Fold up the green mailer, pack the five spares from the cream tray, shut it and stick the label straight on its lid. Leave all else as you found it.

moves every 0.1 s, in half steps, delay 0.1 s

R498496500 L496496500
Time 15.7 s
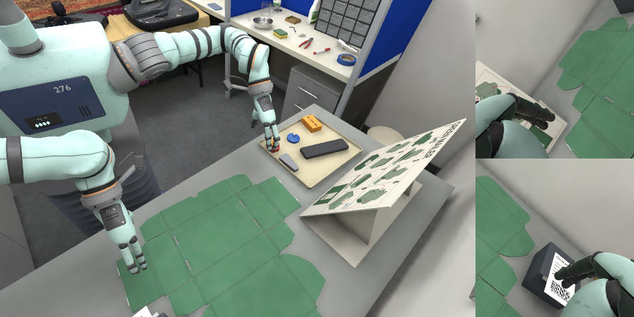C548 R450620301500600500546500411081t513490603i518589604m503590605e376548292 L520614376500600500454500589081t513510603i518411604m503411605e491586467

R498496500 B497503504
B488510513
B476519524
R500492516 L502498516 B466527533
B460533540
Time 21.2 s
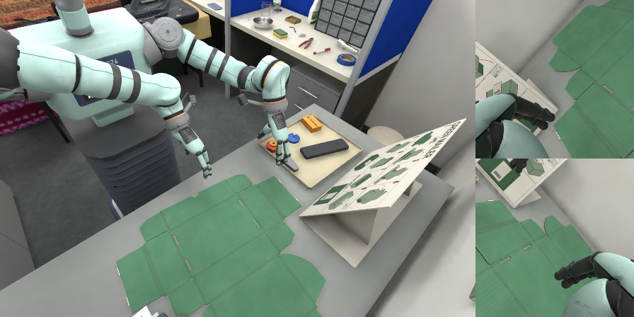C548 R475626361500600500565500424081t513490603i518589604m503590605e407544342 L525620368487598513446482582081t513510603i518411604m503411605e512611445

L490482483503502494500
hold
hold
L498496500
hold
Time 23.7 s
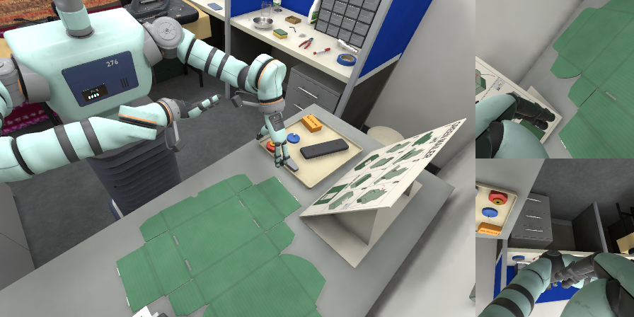C548 R490584372596478516495544590081t513490603i518589604m503590605e383578313 L524618366490598515447482583081t513510603i518411604m503411605e512609442

R510480338634572549500
R498506339636574551500
R485528353636574551500
R470548378625572548500
R459558408613570547500e480540500
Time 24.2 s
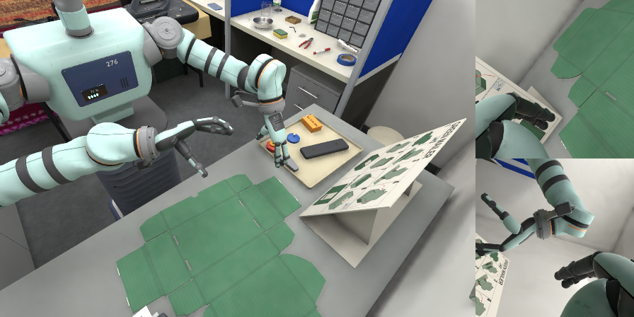C548 R488591329578549462562445556081t513490603i518589604m503590605e371591309 L524618366490598515447482583081t513510603i518411604m503411605e512609442

R451562435599566544500e490532503
R443562455585562542500e496524502
R437558470570560541500e498518502
R434550479558556540500e500514502
R430540487550552537500e502512504
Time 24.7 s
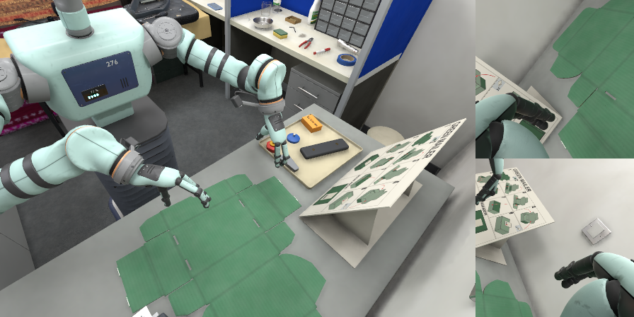C548 R471609317532594487589466469081t513490603i518589604m503590605e368597309 L524618366490598515447482583081t513510603i518411604m503411605e512609442

R429534491542550536500e502514504
R433526493531546533500e504510504
R437520492523540530500e502508502
R441512494517534526500e504512504
R447506493512530523500e504510504
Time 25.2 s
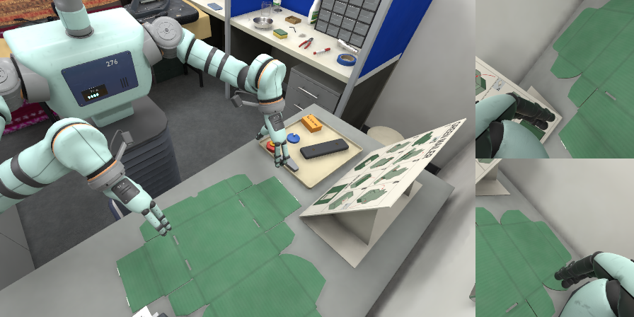C548 R453617315504599509572504430081t513490603i518589604m503590605e367601310 L524618366490598515447482583081t513510603i518411604m503411605e512609442

R455502492508524519500e504506502
R461500494504520518500e504506502
R469498493501516514500e504506504
R475496492501512510500e504504504
R479496496501510508500e504504502
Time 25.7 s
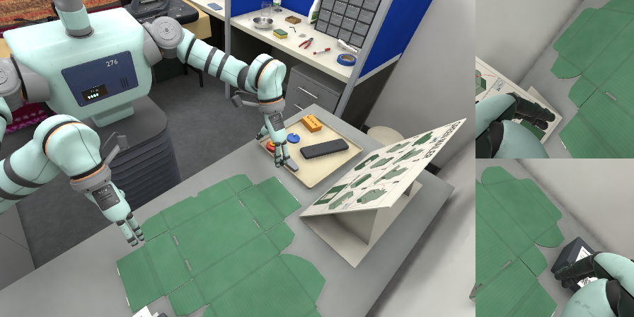C548 R443618313492599515557516419081t513490603i518589604m503590605e366603311 L524618366490598515447482583081t513510603i518411604m503411605e512609442

R486496497498506504500e504504502
R492496499498504502500e504504502
R496496500
hold
hold
hold
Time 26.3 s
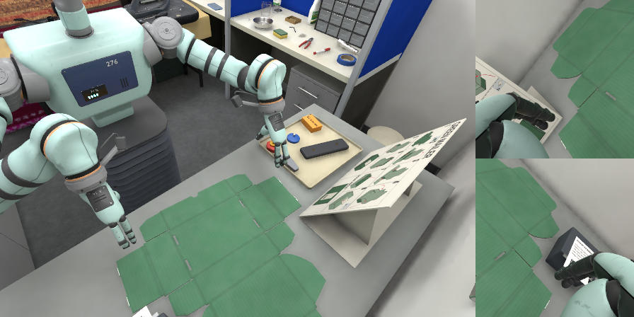C548 R441618312491598515553517417081t513490603i518589604m503590605e366603310 L524618366490598515447482583081t513510603i518411604m503411605e512609442

hold
hold
R496494504
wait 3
R505516489 L507516487500500498500t500495501i500505501m500505500
R514536477 L517538472t500490501i500510501m500511500
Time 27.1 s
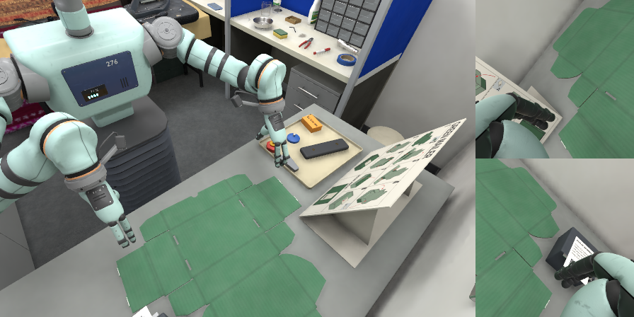C548 R441618312491599515553517417081t513490603i518589604m503590605e367604311 L524618366490598515447483583081t513510603i518411604m503411605e511610441

R522556464 L524556457t500492501i500512501m500512500
R528570455 L529568449t500495500i500504500m500505500
R528574455 L531572447t500495500i500503500m500504500
R524568459 L529568449t500497500m500501500
R519554468e514532521 L522554460t500485500i500510500m500506499
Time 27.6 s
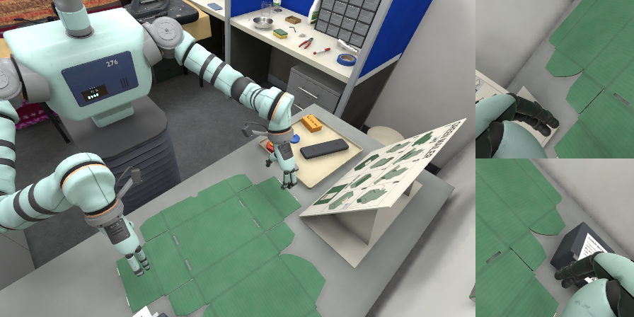C548 R448636301490598516553519417081t513490603i518589604m503590605e371619318 L532636352490598516447481583064t513499605i518423606m504423605e505616430

R514536477498498498500e512520515 L516538474t500498500i500501500m500501500
R507518489 L507518487t500488500i500507500m500505500
Lt500505500i500496500m500499501
L498496500498500498500m500499500
L498496502
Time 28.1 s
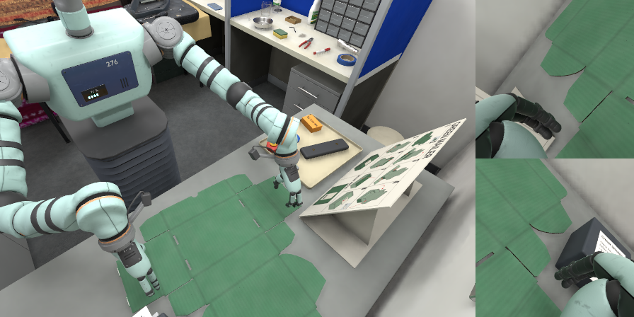C548 R451643297490598515554518418081t513490603i518589604m503590605e372621320 L536644347491598515447482583053t513492605i518427606m504426605e504616427

R498498502 L498500502
R498508500 L500508500
R500518498 L500516498
R502522498 L500522496
R500524498 L500526498
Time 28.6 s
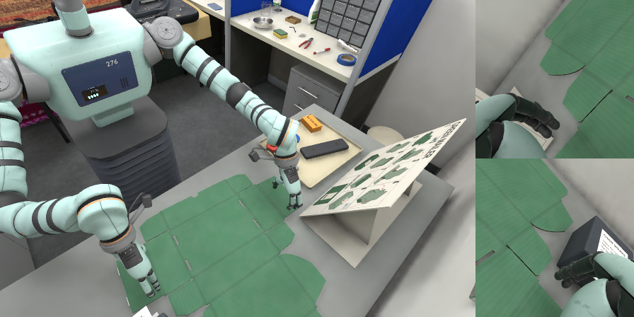C548 R451646296490598515554518418081t513490603i518589604m503590605e372623320 L536647347491599515447483583059t513496605i518424606m504425605e503617427

R502524496 L502524496
R503522494 L503522494
R505520489 L503518492
R505516489 L505516491
R505514489 L505516491
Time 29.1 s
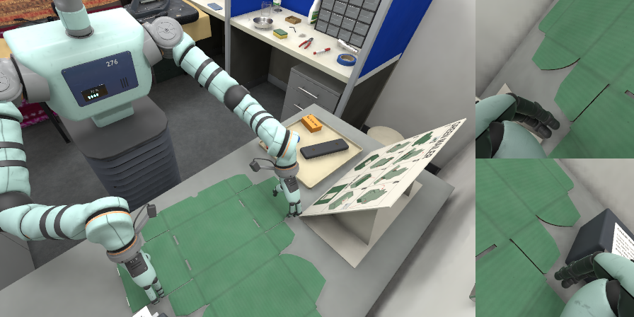C548 R452654294490598515554518418081t513490603i518589604m503590605e373624322 L537654344491599515447483583059t513496605i518424606m504425605e501618425

R503514494 L503514494
R498512502 L498512500
R495510509 L493508507
R491504513 L491502513
R488502517 L488500517
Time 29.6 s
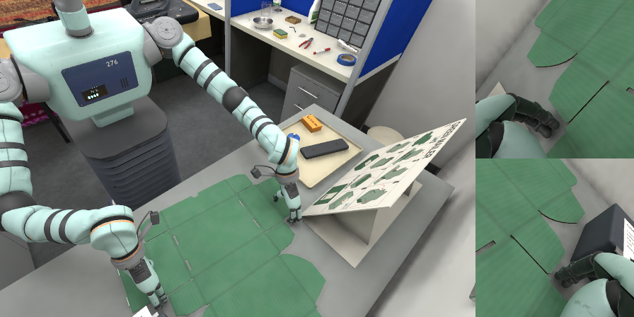C548 R453657293491599514554517418081t513490603i518589604m503592605e372626322 L537658344491599514446483583060t513496605i518423606m504425605e501619425

R480500520m500497501 L477500526i500502500
R470500523500498502500m500496501 L463500536500496500500
R461500528502496502500m500496501 L452500543502494502500
R453500533502494502500m500496501 L445500548502496502500i500503500
R449500535502494502500m500496501 L443500552502496502500
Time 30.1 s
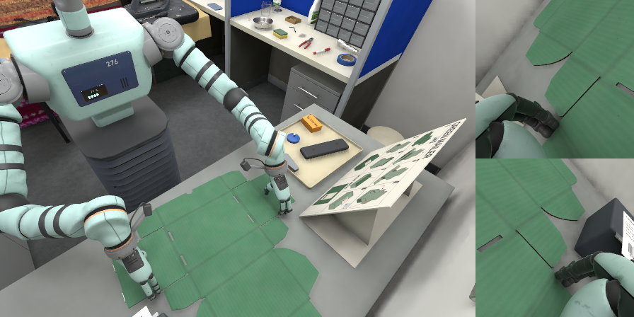C548 R446657299491599513556516419081t513490603i518590604m504591605e363630323 L529658352491599513444484581060t513497605i517423605m504424605e501628437

R451500537502494502500 L441500552502494502500
R451500535502494502500 L443500550502494502500
R449500535502496502500m500497501 L443500550502494502500
R449500535502496502500 L443500550
R451500537502494502500 L443500550502496502500i501501500
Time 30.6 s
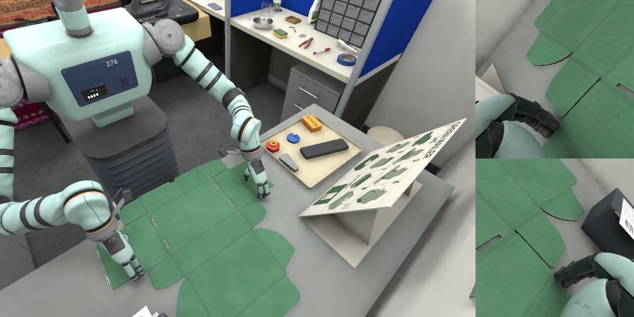C548 R432657309490599512560516422081t513490603i518589604m504589605e350633324 L513658366491599512440485578059t513497605i517425605m504424605e498636450

R453500535502494504500 L443500550502494502500
R457500532502496502500 L445500548502494502500
R464500526502496502500 L456500539e486516522
R474500519 L467498529502498504500i500501500m500500501
R487500509 L482498516
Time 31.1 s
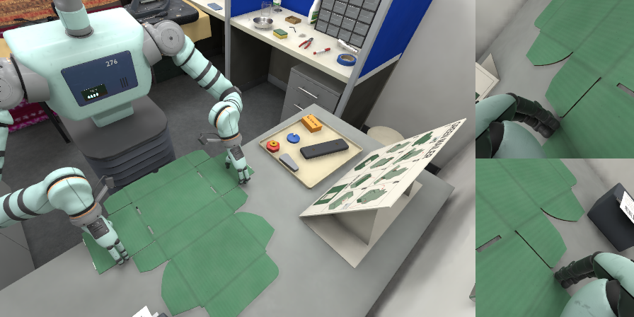C548 R421657317489599512564516424081t513490603i518589604m504589605e340633326 L500658377490599512437485576060t513497605i518425605m504424605e495640459

Rm499498500
L498500502502500500500i499500500
Lm500501500
R498498502 L498498502i500499500
R500482500 L502482500
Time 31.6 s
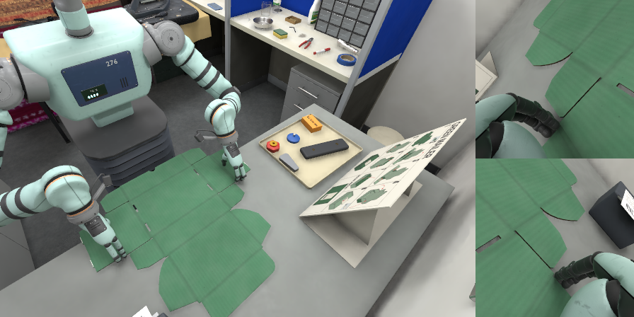C548 R421657318489599512564516425081t513489603i518589604m503589605e340633326 L498658378490599512436484576060t513497605i518425605m503424605e495640459

R506464495 L508464495m500501500
R507454491m500501500 L509456493
R507458493 L507458493
R504474498m501502500 L504472498
hold
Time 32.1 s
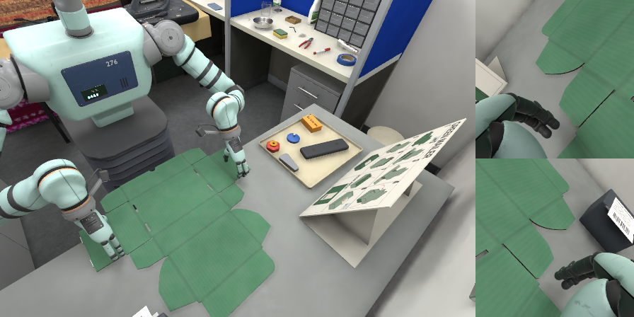C548 R423649316489599513563517425081t513489603i518589604m503589605e343627321 L500649377490599513436483575060t513497605i518424605m503424605e499635455

R498496502
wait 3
R500498502 L498496502
hold
hold
L498496502
hold
hold
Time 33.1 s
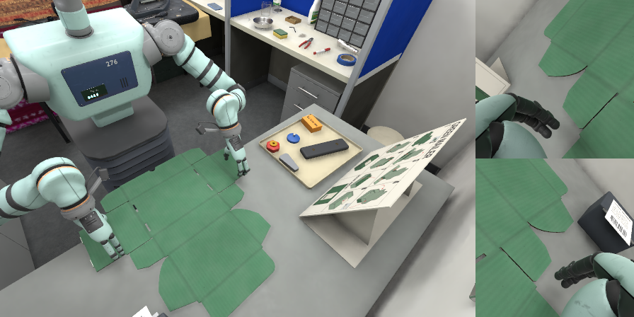C548 R423648316489599513563517425081t513489603i518589604m504590605e343627321 L500649377490599513437483575060t513497605i518424605m503424605e499635455

B496501500
B484503500
B469505499
B458507499
B452509499
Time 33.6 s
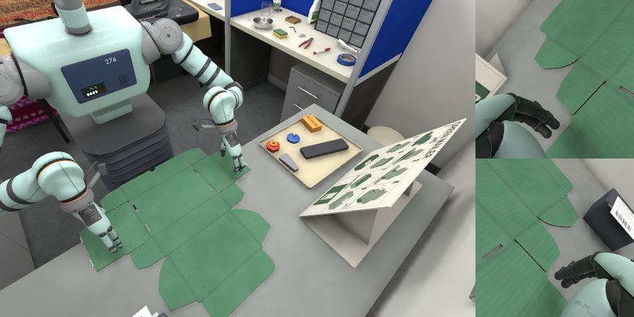C548 R416649326489598513563517425081t513489603i518589604m504590605e336627332 L494649387490599513437483576060t513497605i518424605m503424605e493635466

B453509499
B462507499
B476504499
hold
hold
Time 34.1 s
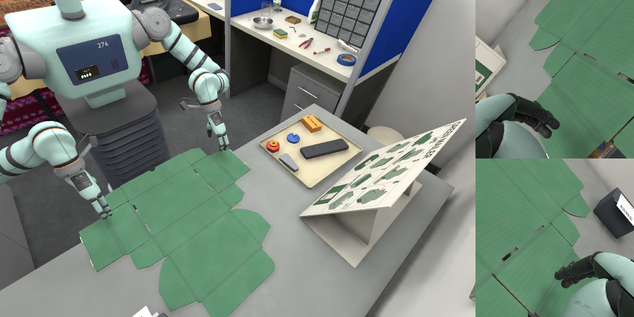C548 R407648342489599512563517424081t513489603i518589604m504590605e328628347 L484648403490599513437484576060t513497605i518424605m503424605e484635480

hold
hold
hold
hold
hold
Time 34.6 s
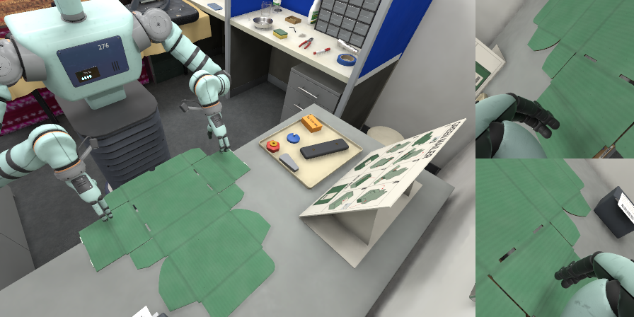C548 R407648341489599513563517424081t513489603i518589604m504590605e328627347 L485648402490599513437484576060t513497605i518424605m503424605e485635480

hold
hold
hold
R515496505500490498500 L490496505492508497500t500498500i500505500m500504500
R531498505500478496500 L483496508485518493500t500492500i500510500m500509500
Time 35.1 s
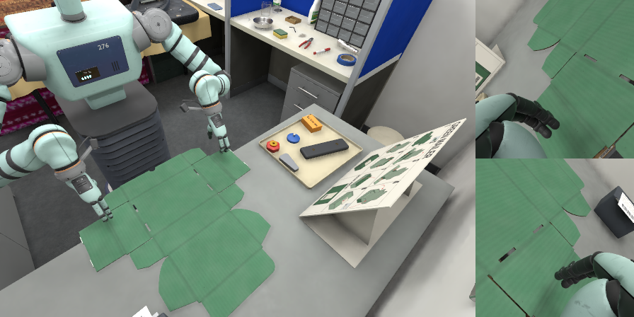C548 R409649341489599513565517426081t513489603i518589604m504590605e329628347 L484649402491599511439486578058t513496605i518425605m503425605e484636481

R547500505498466496500 L475498509479526490500t500490500i500513500m500512500
R559502506497458494500 L471498509473530489500t500490500i500507500m500511500
R563502508499456492500 L469498509471534489500t500492500i500505500m500505500
R565502508499456492500 L467498511471536489500t500497500i500503500m500503500
R567502507497454492500 L467500511469534489500t500497500
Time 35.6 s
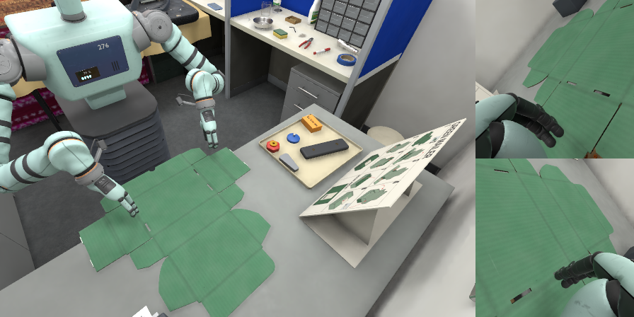C548 R425650342490599508589513456081t513489603i518589604m504590605e340631348 L477649403501599488464512593034t513484605i518438605m503438606e477643495

R567502507497454492500e553506511 L463502508469534487500t500495499i500504500m500503499
R565502506499454492500e555502511 L450510501467532489500t500498500i500501500m500501500
R565502506499454492500e555496509 L435520494465530491500
R565500506499454492500e559492508 L422530488465522493500
R565500506499454492500 L414538481468516497500
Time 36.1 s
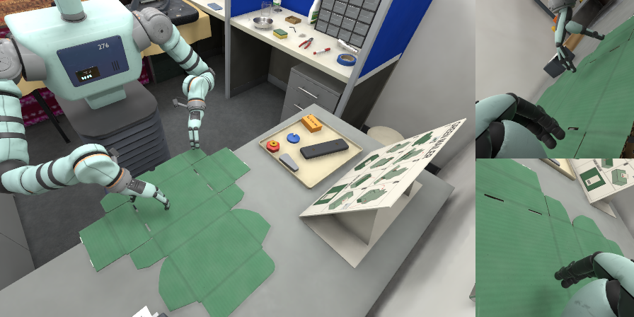C548 R444651344493600503600507499081t513489603i518589604m504590605e356630350 L462653402503590456493544590030t513482605i518440605m503440605e461650510

R565502506499454492500 L409540477470514499500
R565502506497454492500 L413538475472512501500
R563502508497456492500 L430530461478510500500
R557506506499460492500 L450522447484508500500
R541522504499472494500 L474512446490504501500
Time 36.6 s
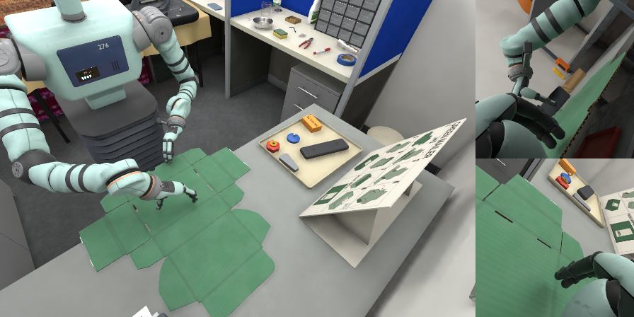C548 R462653345498600501591501541081t513489603i518589604m504590605e374623354 L442662391499577437502563577030t513482605i518440605m503440605e445657508

R520534502498486496500 L493502454
R506532501498494498500 L497498474
R500526502
R496518500
R496516500
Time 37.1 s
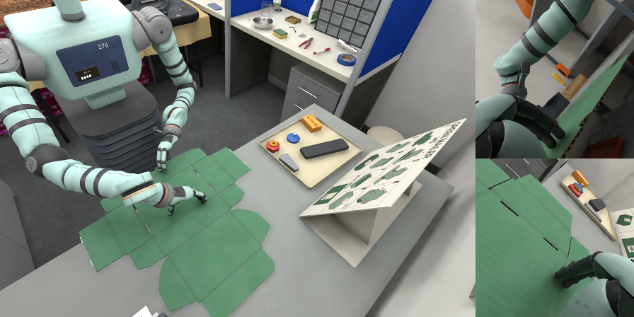C548 R465659345502600500588498547081t512489603i518589604m503590604e378623357 L440663385498576435502565576030t513482605i518440605m503440605e444658502

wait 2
Rm500500502 L502498500
hold
L502498500
L504500498
hold
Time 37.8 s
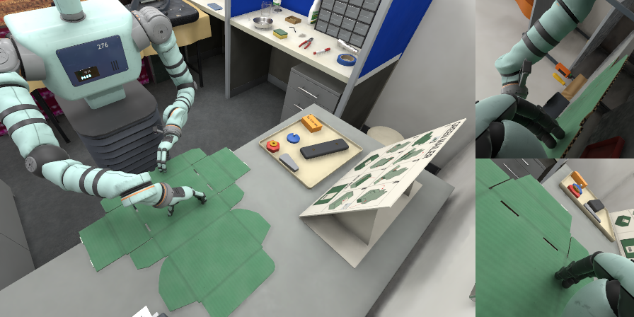C548 R465659345503600500588497547081t513489603i518589604m503589605e378623357 L441663384498576435502565576030t513482605i518440605m503439605e445658502

hold
Rt501501500
hold
Rm500501502 L502486500502500500500m500500499
L504466498506500499500
L505452491512498501500
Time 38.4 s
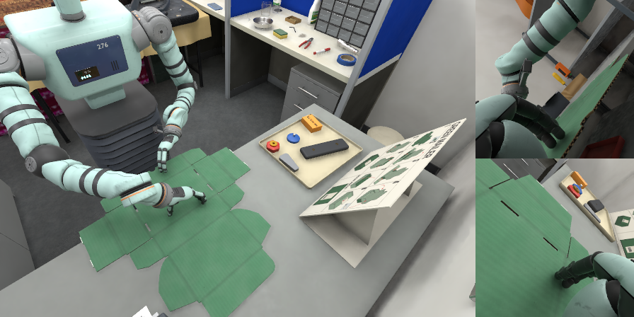C548 R465659345503600500588497547081t513489603i518589604m503590605e378623357 L441661384498577436503564577030t513482605i518440605m504439605e446658500

L507448487518498500500e501506448
L510450483520496500500t499498499m500500501e506504437
L516454476522496500500t498497499e517498428
Rt502503501m501502500 L519460470522496500500e526492419
L524466463522496500500t496494499e530486417
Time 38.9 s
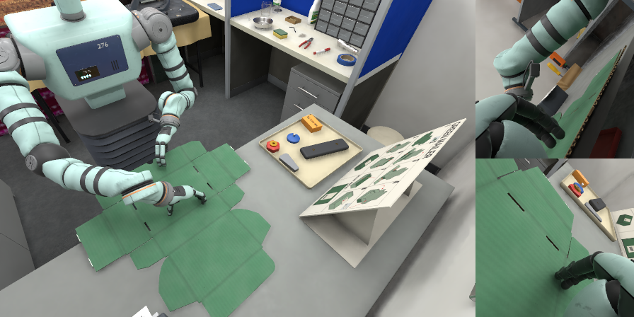C548 R465658345501600499588500547081t511488602i518589604m503589606e379622357 L444649381500587451500549587035t515487605i518440605m504439605e449658483

Rm502503500 L530474459522498500500t496492499e532480416
Rt503503501 L534482456522498500500t496491499e541472424
Rt503504501 L534490454522498500500t496491499e556462434
Rm501502500 L539498450520496500500t496490499e552458442
Rt503504500 L539508452512498501500t496489499
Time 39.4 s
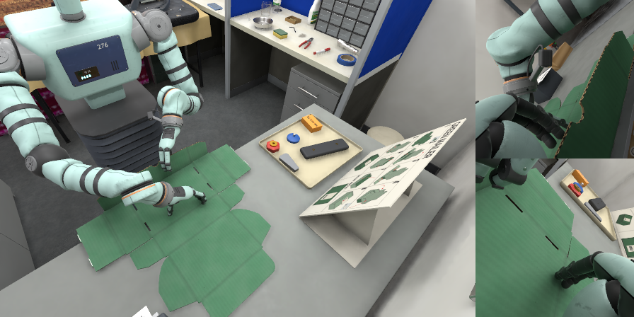C548 R465659345501600500588499547081t513489603i518589604m504590606e378622357 L452644371501595470497530595034t513486604i518440605m504439605e460650464

Rt503505500 L534514460506500499500t497489499
Rt502503500 L524512476t496489499
Rt502502501 L511506489
Rm501500501 Lt498494499
Rt501503501m501500501
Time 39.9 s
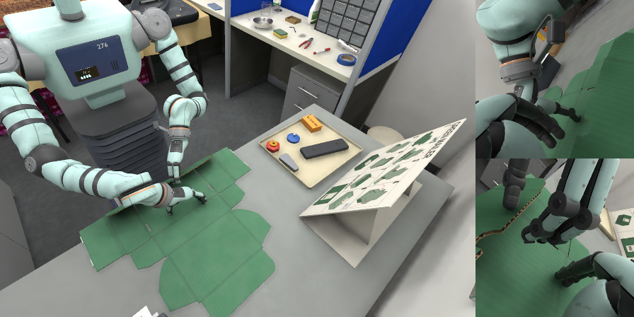C548 R465659345502600500588498547081t514492603i518589604m503591605e378623357 L457647364501597474497526597028t512480605i518440605m504439605e462647460

Rm501500501 Lt498495498
Rt500503500m501499501 Lt498496498
hold
Rm501499502 Lt498497499
L497496506t498503500i500495500m500496500
R498516502500500504500m501498502 L484486522498500500500t498507500i500493500m500493500
Rt499503501 L478480536497500508500t499509501
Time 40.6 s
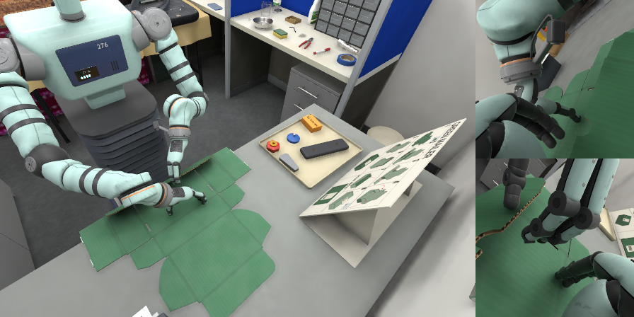C548 R465659345502600500588498547081t514492603i518589604m503591605e378623357 L456646365501597474497526596030t511479604i518437605m503437606e462648461

L484478544494498525500t500509501
Rm501498501 L496480545496496539500t500507500
R498516502m501498501 L508482539501494548500t500505500
L515484533503494552500
Rt498503500 L517486530503496554500
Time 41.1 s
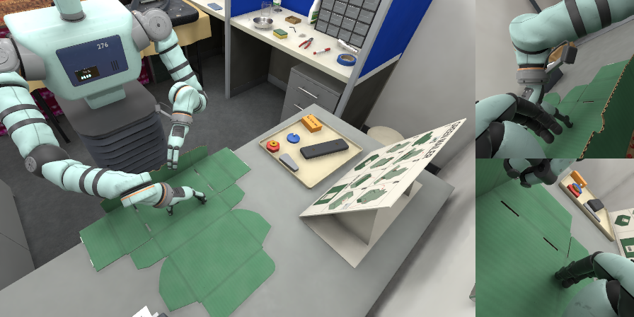C548 R465659345503600500588498547081t514491603i518589604m503590605e378623357 L454641376473592471485525596046t512491604i518433605m504432606e462651469

L516488539503492554500t501498500e499508532
L515490551503486550500
Rm501498502 L513496565500480544500
L509506586500470538500
L506510598501464532500e436528603
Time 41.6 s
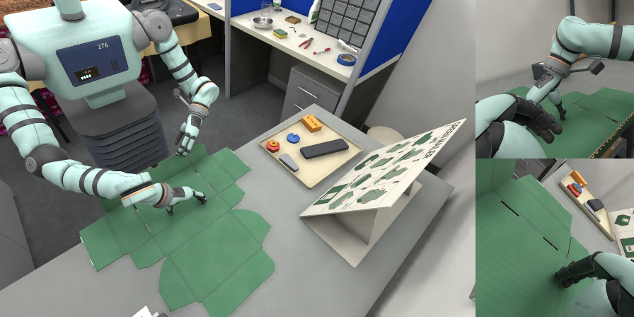C548 R465659345503600500588498547081t514492603i518589604m503590605e377623357 L456638390439571465462512592045t512490604i518433605m504432606e457655487

Rt498503501 L504512602501462528500t500499500e422522602
Rt498503501m501497501 L506526582502468522500e418514585
L510546541502478516500
L517556504501488510500
Rm502498501 L524552479
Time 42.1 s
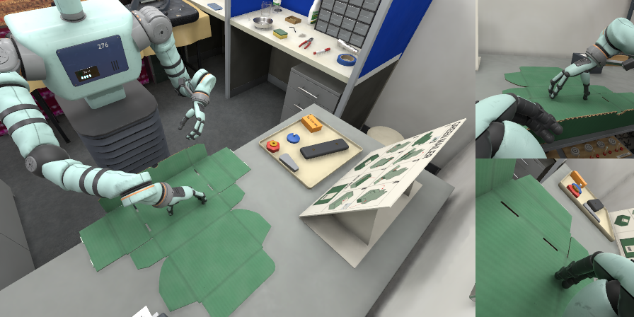C548 R465659345503600500588497547081t513492603i518589604m503590605e378623357 L459646409437557447436501577044t512489604i518433605m504432606e438659504

L535530466
L547502463e538500458
L546484457
L533482444
L510488437i500499500
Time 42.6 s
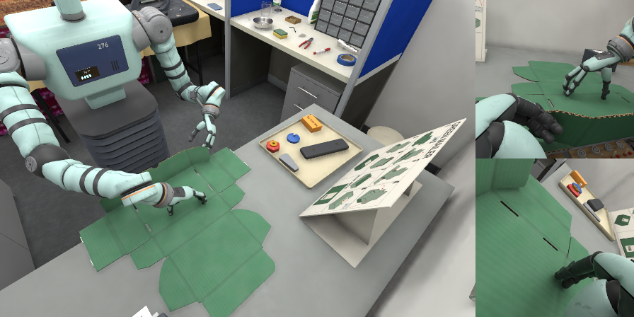C548 R465659345503600500588498547081t513491603i518589604m503589605e378623357 L469649399437557447436500577044t512489604i518434605m503432606e447659493

L484490437i500498500e513498454
Rt498504500m502498502 L467492449e507498471
L461494468i500497500e492502485
Rm502498502 L466496483
L483498494
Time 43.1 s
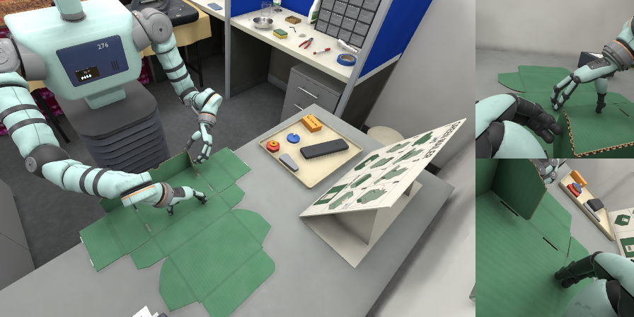C548 R465659345503600500588498547081t513492603i518589604m504590605e378623357 L463648386437557447436500577044t512489604i518432605m503432606e447659485

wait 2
Rt498503501 Li500500501
hold
L498500500
hold
Li501501500
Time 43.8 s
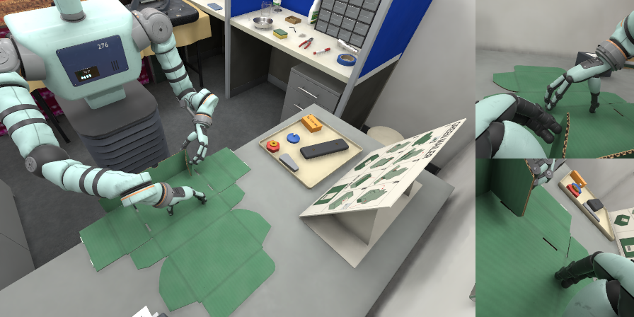C548 R465659345503600500588497547081t513492603i518589604m504590606e378623357 L462648386437557447436500576045t512489604i517431606m503432606e447659485

L500500500
Rm501498501 Li500502499
hold
hold
hold
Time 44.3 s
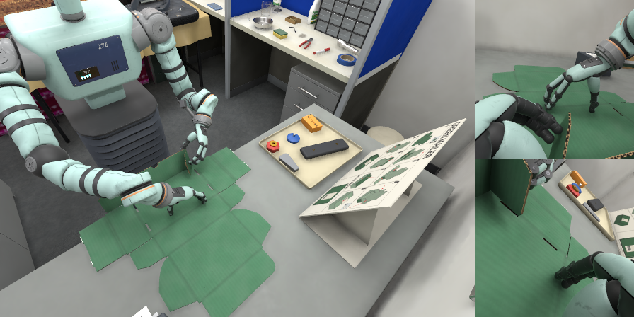C548 R465659345503600500588498547081t513492603i518589604m503590605e378623357 L461648386437557447436500576044t512489604i518433605m503432606e447659485

Rt498503500
Lt500495500i500505500m500505500
Rm502498501 L498500498498502498500e509498505
L496500496498502496500t501500500m500505500e515496509
L495500494498502498500i500499500m500506500e515496509
L495500494496504498500t500501500i500499500m500505500e511496505
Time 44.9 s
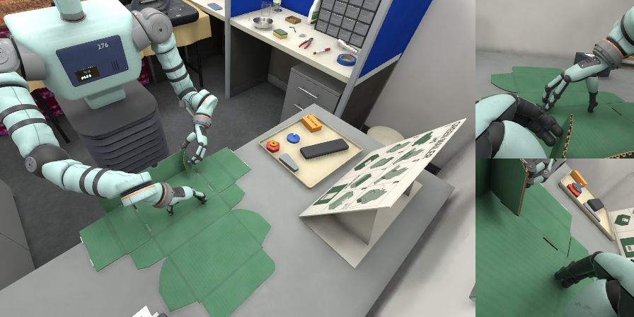C548 R465659345502600500588498547081t513492603i518589604m503590605e378623357 L461648385438558447436502577038t512488604i518437605m504438606e449658487

L496502496496504496500m500506500e502500502
L496502496t500497500i500502500m500501499
L495500494498502498500t501492499i500505500m500501499
Rm501497501 L493500495496504496500i500504500
L493500495496504496500t500492499i500504499m500503499
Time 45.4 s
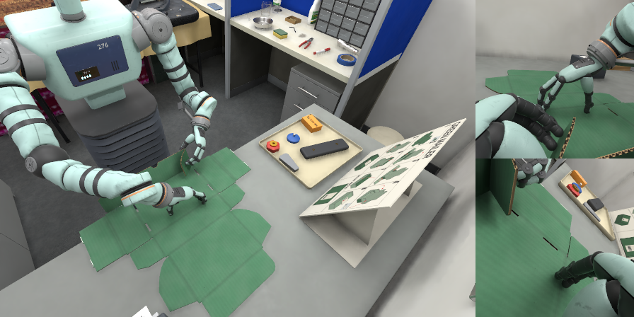C548 R465659345502600500588498547081t513492603i518589604m504590605e378623357 L460649384438558447439506579032t513485604i518438605m503442605e449659487

L496500496498504498500t500493499i500505499m500505499
L496500496498504498500t500493499i500505499m500505499
L495502494496502496500t501493499i500505499m500505499
Rm502497502 L495502494496502498500t501492499i500505499m500504499
Lt501491499i500505500m500504500
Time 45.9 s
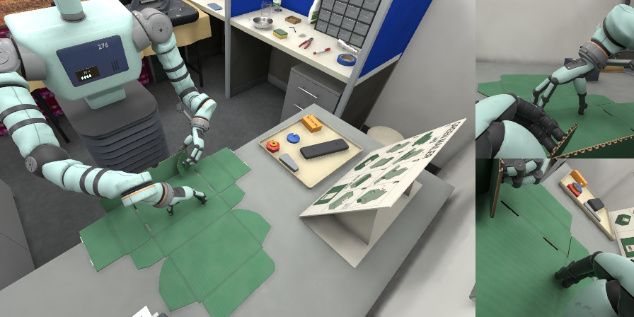C548 R465659345502600500588498547081t513492603i518589604m503590605e378623357 L458649383438557447442511580020t513479603i518444604m503447604e448659487

Lt501491498i500505499m500504499
Lt500494499m500504500
Lt500494499i500504499m500504499
Lt500494499i500504499
Lt500493498i500505499m500504499
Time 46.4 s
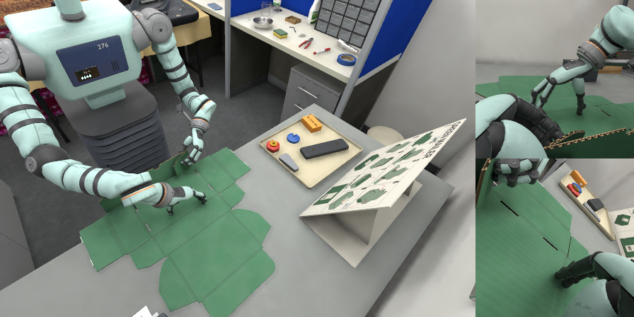C548 R465659345502600500588498547081t513492603i518589604m503590605e378623357 L458650383437557447442511581010t513473603i518450603m503451604e448659487

Lt500493498m500505499
Rm502497502
Lt500494499i500503500
Lm501503499
Lt501493498i499504499m501504499
Lt501492498
Lm500505499
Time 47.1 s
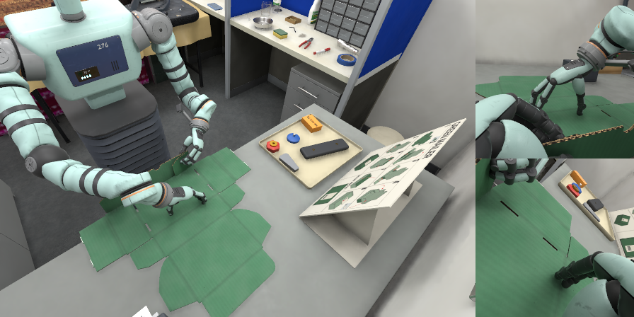C548 R465659345503600500588497547081t513492603i518589604m503590605e378623357 L458649383437557447442511581004t513470603i517453603m504455605e448659487

Rt499503501 Li500504499
Lt500490497i500505499m500505498
Lt501488496i500507498m500506497
Lt501486495i500508497
Lm500507497
Lt501484495i500509497m501508497
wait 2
L498500498
Lt500488496i499505498m500504498
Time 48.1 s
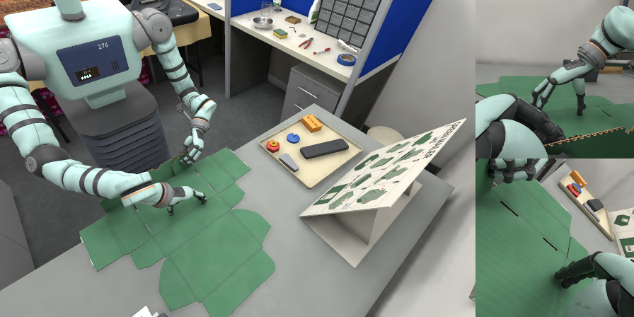C548 R465659345503600500588497547081t513492603i518589604m503589605e378623357 L458649383437557447442511581003t513471604i518455604m504456605e448659487

Lt500491497i499503498
Lt500492497m499503498
Lt500493498i499502499
Lt500496499i500501500m500503499
Lt500499500m501501500
Lt500501500i501500500m500499500
Lt500501500i500499500m500498500
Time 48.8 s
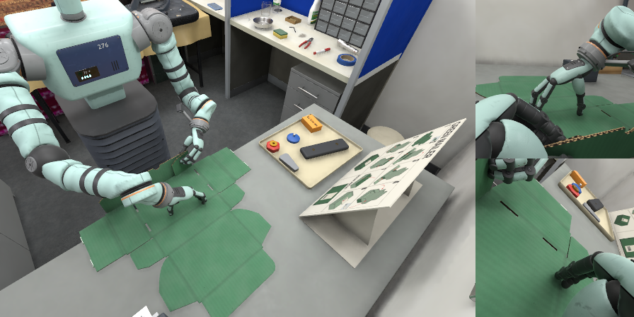C548 R465659345503600500588497547081t513492603i518589604m503589605e378623357 L458649383437557447442511581005t513473604i518454604m504455605e448659487

Lt500501500i500497500m500497500
Lt500502500i500497500m501497500
Rm501498501 Lt500506499i500491500m501491500
Lt500513499i500483500m500486500
Lt501519499i500476500m500485500
